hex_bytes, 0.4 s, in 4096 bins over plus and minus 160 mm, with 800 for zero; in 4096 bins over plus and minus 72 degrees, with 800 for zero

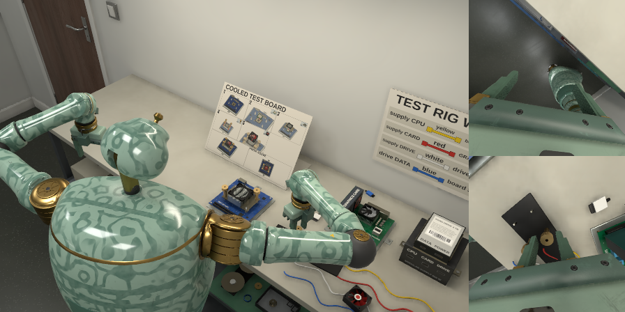R 197 1074 903, 0 100 0, 83 0 56, 36. L -495 918 1103, 0 100 0, 96 0 -27, 110. Base. Camera 1981, -1 64 77, 100 2 0

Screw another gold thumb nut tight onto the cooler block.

7F97F8812800800800BC1800800800800800800000800800800
